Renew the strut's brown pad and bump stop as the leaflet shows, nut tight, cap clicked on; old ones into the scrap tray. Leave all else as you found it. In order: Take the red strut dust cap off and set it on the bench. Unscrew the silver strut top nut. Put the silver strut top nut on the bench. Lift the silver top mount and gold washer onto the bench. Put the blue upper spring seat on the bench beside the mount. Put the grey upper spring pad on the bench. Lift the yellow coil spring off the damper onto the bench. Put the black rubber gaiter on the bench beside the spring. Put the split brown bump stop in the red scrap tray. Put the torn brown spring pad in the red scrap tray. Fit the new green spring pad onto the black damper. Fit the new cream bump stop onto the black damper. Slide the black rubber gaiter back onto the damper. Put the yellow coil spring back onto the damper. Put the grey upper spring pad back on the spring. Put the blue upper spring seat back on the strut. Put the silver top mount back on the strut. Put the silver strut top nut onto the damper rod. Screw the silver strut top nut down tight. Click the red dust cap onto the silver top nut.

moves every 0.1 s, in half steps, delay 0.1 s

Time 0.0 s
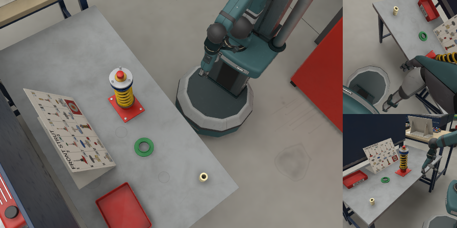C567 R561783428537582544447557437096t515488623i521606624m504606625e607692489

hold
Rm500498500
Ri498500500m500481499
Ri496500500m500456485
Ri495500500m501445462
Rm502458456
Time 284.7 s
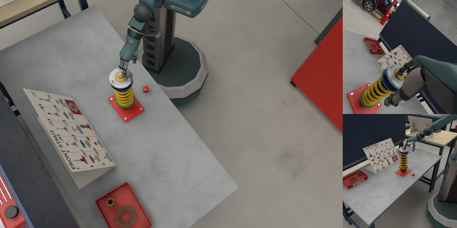C567 R467770414488597480450477417049t515496625i521578628m506544575e523679514

R479506516i494542488
R485504515i492541486
R490502510500502500500i490538485
R496500503i490534485
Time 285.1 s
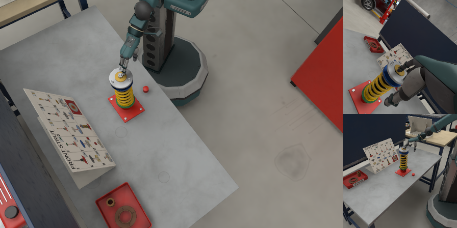C567 R467771418488597481449478417056t515496625i522591627m506544575e524678516

R498498498498500500500i490531486
Ri490527486
R487494494498502500500i492524487
Ri493522489
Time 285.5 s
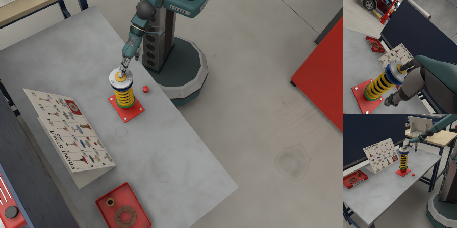C567 R469772419488598481450478416060t515496625i514600625m506544575e524678517

hold
R489494498t500511500i501491501
R494488503i502484502
R499478504t500510500i503483502
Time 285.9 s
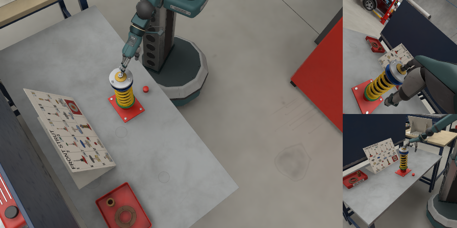C567 R469771419488597481450478416058t515498625i512599624m506544575e525678517

R503468506500498502500t500509499i502485501
R500466500502492508500t500510500i501488500
R497480493503486516500t500510500i501488500
R495494487506482521500t500510500i500495500
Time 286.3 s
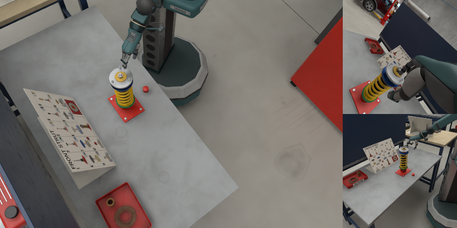C567 R469765419486597481452476416034t515512624i515579625m506544575e526677520

R495498485507478525500t500508500i500495500
R495498485506476529500t500508499i501488498m500500499
R495500485506476529500t500502500i500497500m499500500
R495500485506476529500t501512497i501488497m500500499
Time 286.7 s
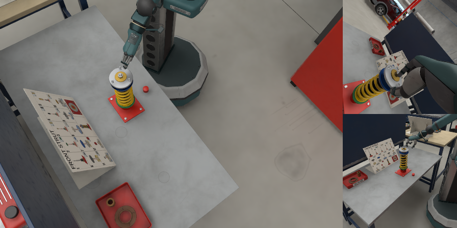C567 R467764416472594482469473409019t515523624i515570625m506544574e526677519

R495500483506478531500t500499500i499505501m500500501
R495500485506478531500
R495500485508478531500
R495500485508478531500
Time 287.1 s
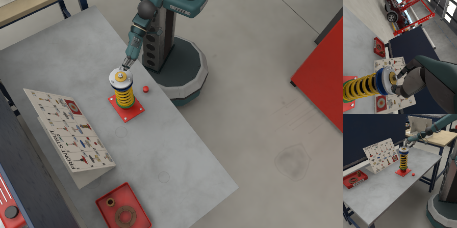C567 R465764413455587480491473404015t515526624i515568625m506543575e525678517

R495500485506480531500m500500499
R495502487506480531500
R495502487506480533500
R495502485506480533500
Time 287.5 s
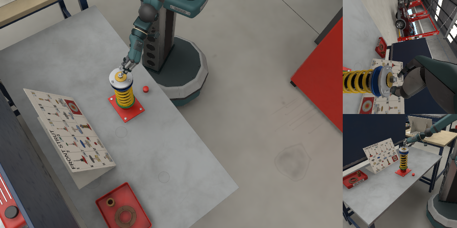C567 R464764410440576477510479403019t515523624i515571626m506544574e525678515

R495500485506482533500
R493500485506482533500
R493502485506484533500
R493502487505486528500
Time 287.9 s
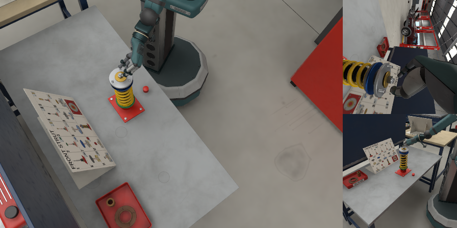C567 R462763407426561471527488405019t515523624i515571626m506544574e524680512

R497500493504490520500
R499500496502494512500
hold
hold
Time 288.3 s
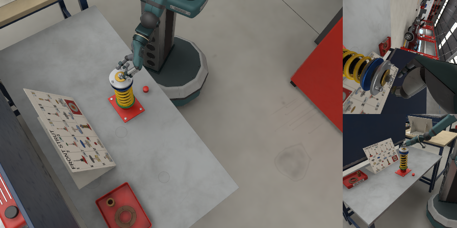C567 R461763405420550467536496407019t515523624i515571626m506544574e523680510

hold
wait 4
R500512500500500502500
R500524500499498504500
R500530500499498504500
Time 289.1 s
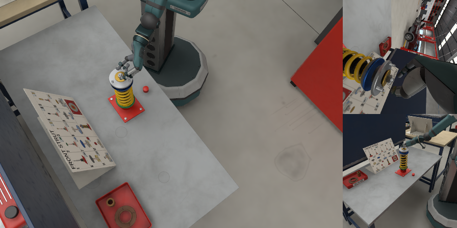C567 R461765404419549467536497407019t515523624i515571626m506544574e523681509

R502528500499498504500
R502518502
hold
hold
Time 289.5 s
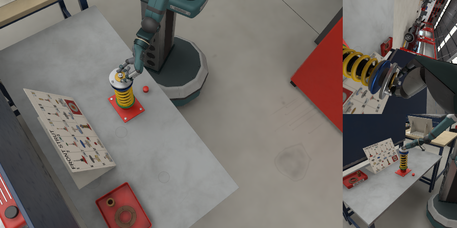C567 R461769404419547466537497407019t515523624i515571626m506544574e521682506

R500500500
Rt500504500i500494500
hold
Rt500504500i500494500
Rt500504500i501494500
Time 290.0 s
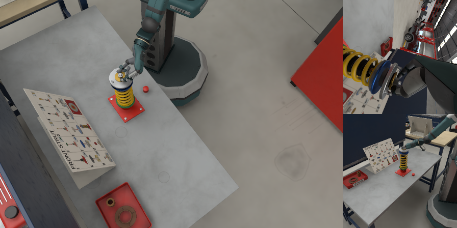C567 R461769404419547466537497407013t515526624i515566626m506543574e521682506

Ri501494500
Rt500503500i501494500
Rt500504500i500494500
Rt500508498i501490497
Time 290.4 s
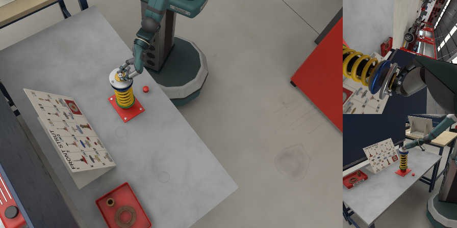C567 R461769404419547466537497407008t515529624i516561626m506543574e521682506

Rt503526490i505473487m500500498
Rt505541479i509460474m500500497
Rt506544475i510458470m500500497
Rt506545474i510457470m500500497
Rt507545474i510457471m500500497
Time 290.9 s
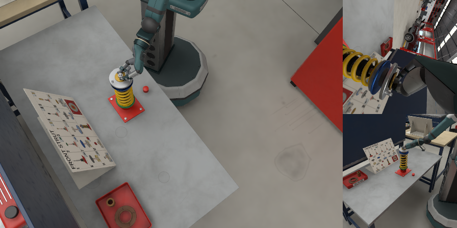C567 R461769404419547466537497407005t515531624i516558625m506544571e521682506

Rm500500497
Rt507544475i510456470m500500497
B501500499
Rm500500497 B510500491
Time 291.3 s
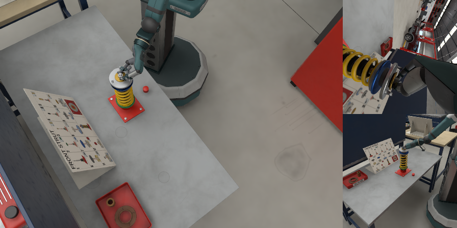C567 R461769404419547466537497407004t515532624i516559625m507544568e521682506

B525500478
R500500500 B539499465
Rm500501497 B545498459
B541499463
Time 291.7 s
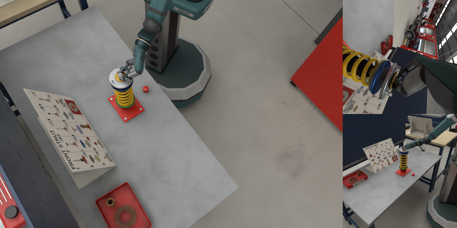C567 R461769404417547470532497405004t515532624i516559625m507544565e527682503

B527499476
B514500488
R500500500 B515500486
B528499475
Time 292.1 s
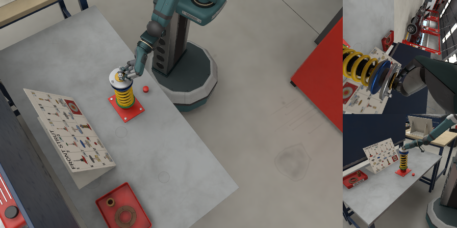C567 R461769404415547477524497403005t515532624i516558625m507545563e534682497

R502500498 B541498462
B545498460
B538499467
B522499481
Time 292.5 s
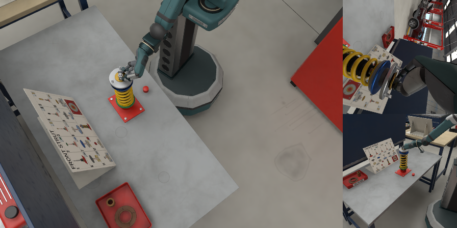C567 R461769404413547485515497401005t515531624i516558625m507545563e542682490

B513500489
R500500500t508545474i510458472 B519500484
R502500500 B534499470
R504500497 B544498460
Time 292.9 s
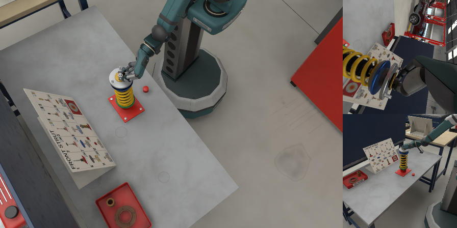C567 R461769404413547489510496401005t515531624i516558625m507545563e547682485

B544498461
B534499471
B517499486
R500500500
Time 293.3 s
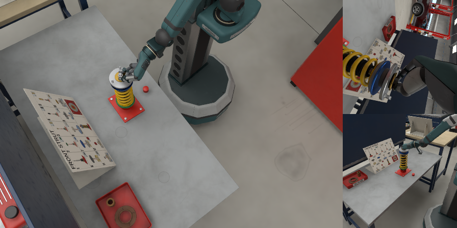C567 R461769404412547499499497400006t514530624i516557625m507545563e555682475

R502498500i509461473
Rt508548473
hold
hold
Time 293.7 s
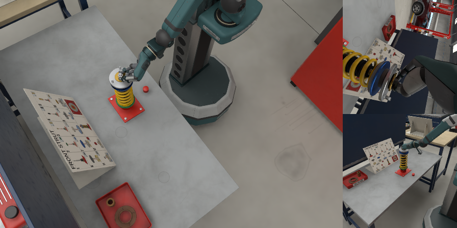C567 R461769403412547499499497400006t514529624i516556625m507545563e556682475

R502500498 B504500497
B515500486
B531499471
R502500500 B543499460
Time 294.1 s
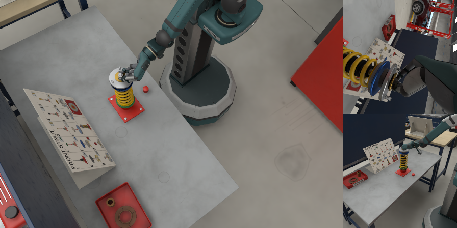C567 R461769403412547500498496400006t514530624i516556625m507545563e556682473

R498500502 B544499460
B535499468
R498500502500500500500 B519500482
Rt509547473 B513500489
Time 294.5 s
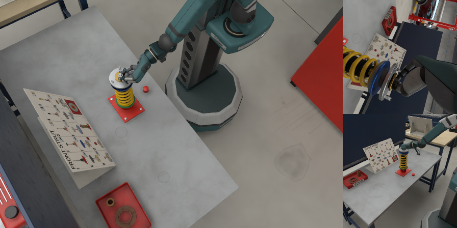C567 R461769403412547510487497401006t514530624i516556625m507545563e563682463

R498500502 B521500481
R500500500 B536499466
B544498458
B542499461
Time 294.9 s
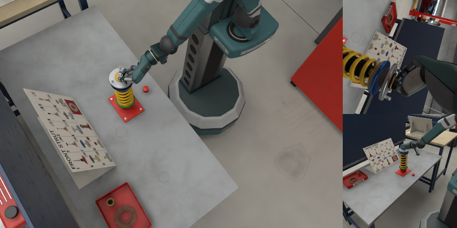C567 R461769403413547515481497402006t514530624i516557625m507545563e566682457

B530499474
B515500487
R498500502 B514500487
B527499475
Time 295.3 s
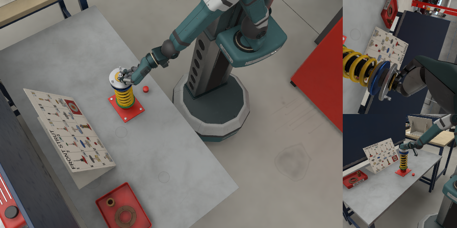C567 R461769403414547523473497404006t514530624i516556625m507545563e570682448

B541498461
R498500500 B545498458
B538499466
B522499480
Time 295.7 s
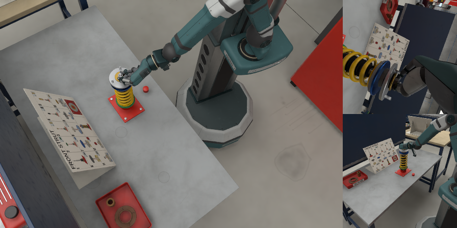C567 R460769403417547530464497407006t515530624i516557625m507545563e574682437

Rt510547473i509460474
hold
R498500502
hold
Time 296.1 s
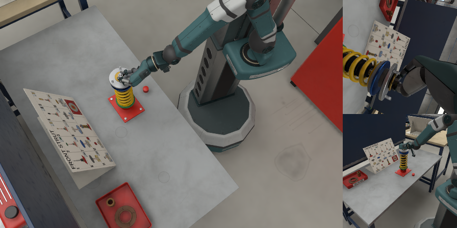C567 R460769403418547533461497408006t515530624i516556625m507545563e575682433

hold
R500500500 B502500499
B511500490
Ri509461475 B526499476
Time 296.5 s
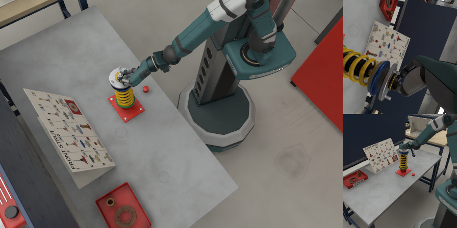C567 R460769403418547533461497408006t515529624i516556624m507545563e575682433

B540499464
R497500505 B545499461
B540499466
B526500477
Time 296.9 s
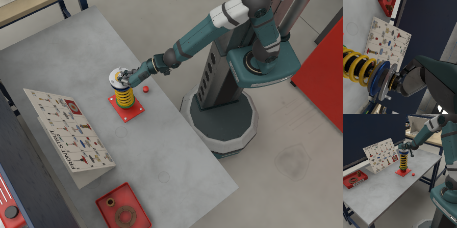C567 R460769403421547540453497412006t515530624i516557625m507545563e577682423

B514500489
R499500504t510549472i508463476 B516500486
B530499471
R500500500t511549471i509463476 B543499459
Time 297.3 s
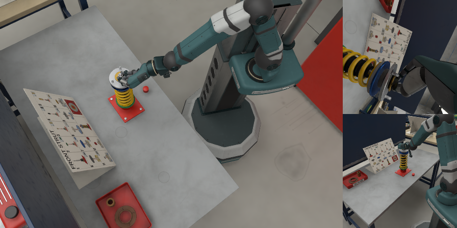C567 R460769403424547544449496414006t515529624i516555625m507545563e578682416

B545498459
B537499467
B521500481
B513500489
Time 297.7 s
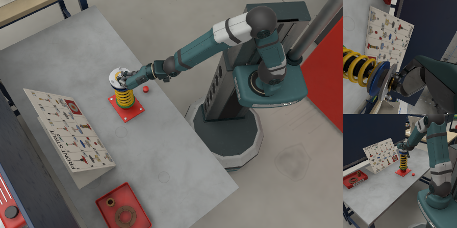C567 R460769403429547553439497421007t515528624i516554624m507545563e578682403

R498500502 B520500482
R498500502 B535499467
B544498458
B543498460
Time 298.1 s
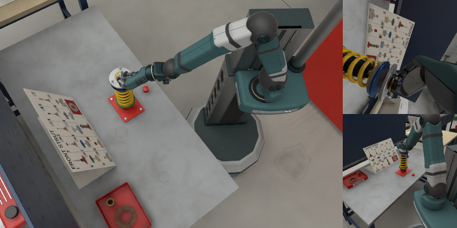C567 R460769403432547556435497424007t515528624i516555624m507545563e578682396

B533499471
Ri508465477 B516500487
R499500506
hold
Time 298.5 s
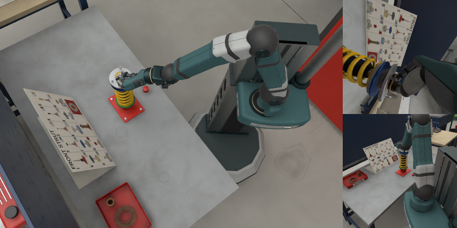C567 R459769402437547562428497430007t515527625i516554624m507545563e577682386

hold
hold
R500500498500500500500t505529490i503481491 B500500500
R500498498t500499500i500499500
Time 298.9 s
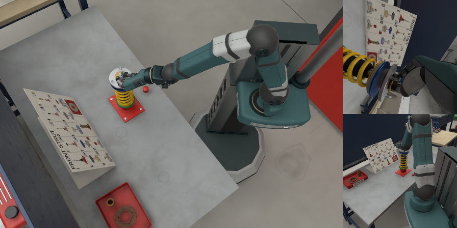C567 R459769403437547562429497430007t515527625i517554624m507545563e577682386

R502490500500500498500t500498500i499502500
R504478501497502496500t500497499i498504500
R507468505495502497500t500495499i498513500m500500502
R505470505495502497500t500496499i498514501m500497504
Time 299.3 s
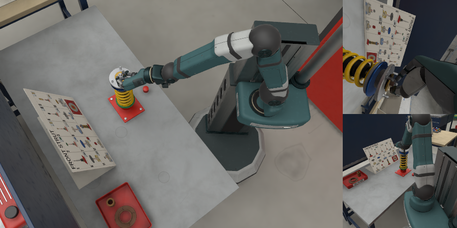C567 R460766402438548562428497430013t515523625i517557624m507545563e578682386

R503482504t500499500i499511501m500500505
Rt500502500m500498506
R500500502500500500500t500503500m500500506
Ri500501500m500500506
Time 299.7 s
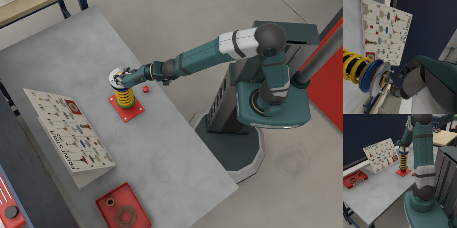C567 R461763402439550562428497431020t515521624i515569625m507543569e582680386

Rt500502500
hold
hold
B496500504
B483500516
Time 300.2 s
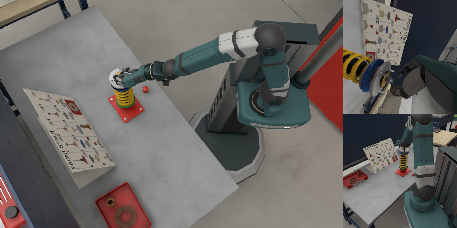C567 R460763403439550562428497431019t515523624i515570625m507543574e581680386

B467499531
R501500504 B456498541
B455498540
B464499531
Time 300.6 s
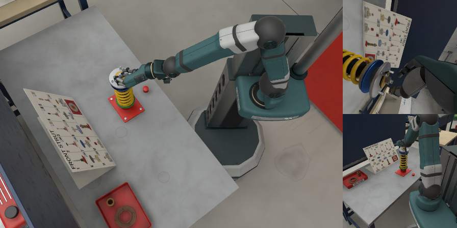C567 R461763402434550557433497426019t515523624i515570625m507543574e582680395

B480500517
B488500512
R501500496 B480500520
R500500502 B464499534
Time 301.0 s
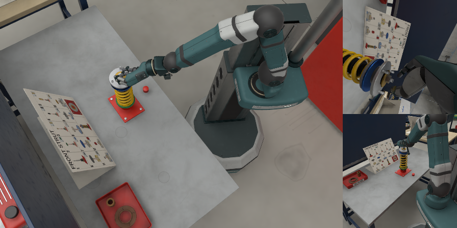C567 R461763402431550552438497421019t515523624i515570625m507543574e583680403

B455498542
B457498540
B468499529
B483500514
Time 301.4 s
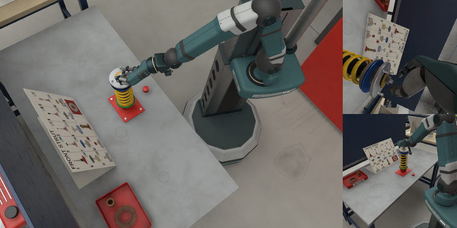C567 R461763403426550546446496416019t515523624i515570625m507543574e582680416

R500500500 B487500512
B476499522
R500500502 B461499537
R500498508 B454498541
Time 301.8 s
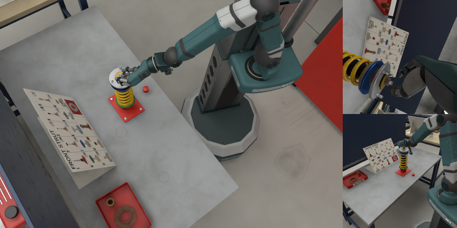C567 R462763401423550541451497413019t515523624i515570625m507543574e582680422

B459499537
R501500494 B473499526
B486500513
R500500498 B484500515
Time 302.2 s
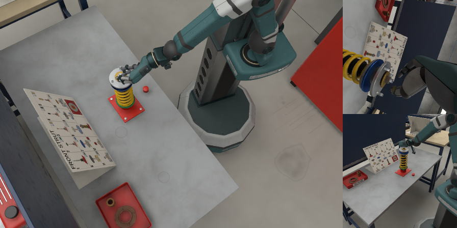C567 R461763403420550533460497408019t515523624i515570625m507543574e579680435

R500500498 B471499527
B458498541
R499500504 B455498542
B462499534
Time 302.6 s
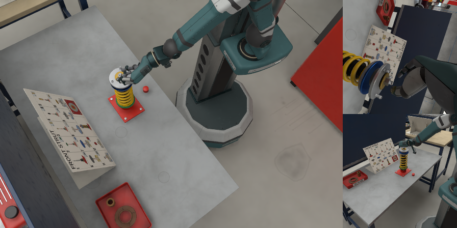C567 R462763402418550527467497406019t515523624i515570625m507543574e577680443

B478499520
R502500498
R502500498
hold
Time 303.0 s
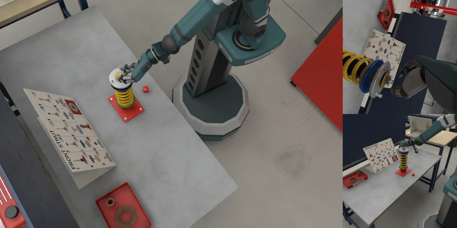C567 R462763403416550521474497404019t515523624i515570625m507543574e574680451

hold
hold
hold
R497512505501500504500
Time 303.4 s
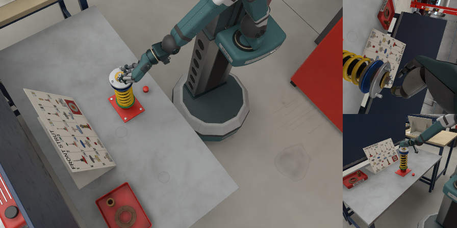C567 R462763402416550521474497404019t515523624i515570625m507543574e574680450

R493524507501500506500
R495530505501500506500
R498526502
R500516502
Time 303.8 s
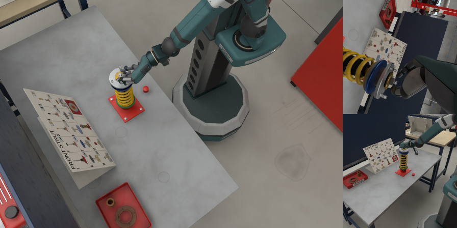C567 R461767403415547522474497404019t515523624i515570625m507543574e571682449

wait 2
R500500500
hold
R498500500
hold
R498500502
hold
